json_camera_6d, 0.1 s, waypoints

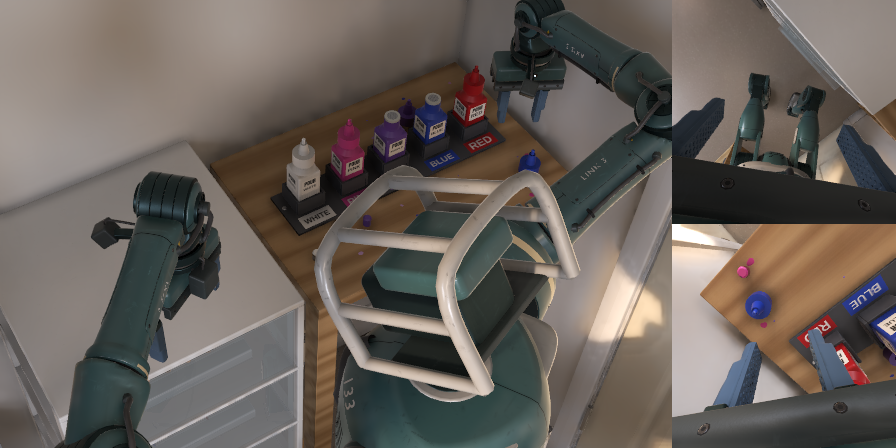R 305 -184 1757, -2 64 77, -100 4 -6, 47. L -184 111 1286, -3 64 77, 45 -68 58, 110. Base. Camera 1336, 3 -64 -77
{"right": {"position": [0.305, -0.184, 1.757], "rotation": [0.064, 0.768, -0.638, -0.998, 0.036, -0.057], "gripper": 0.047}, "left": {"position": [-0.184, 0.111, 1.286], "rotation": [-0.894, -0.359, 0.267, 0.447, -0.677, 0.585], "gripper": 0.110}, "base": [0.000, 0.000, 0.000]}

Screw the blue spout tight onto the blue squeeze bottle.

{"right": {"position": [0.329, -0.150, 1.775], "rotation": [0.411, 0.704, -0.579, -0.912, 0.306, -0.274], "gripper": 0.047}, "left": {"position": [-0.184, 0.111, 1.286], "rotation": [-0.894, -0.360, 0.266, 0.447, -0.677, 0.585], "gripper": 0.110}, "base": [0.000, 0.000, 0.000]}
